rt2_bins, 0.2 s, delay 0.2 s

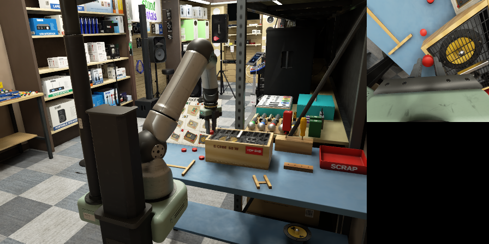R 574 -35 175, 0 0 -100, 87 -50 0, 29. Base. Camera -688 -463 655, 86 40 -31, 40 -91 -4

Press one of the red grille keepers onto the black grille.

0 128 128 124 128 128 128 211 128 128 128
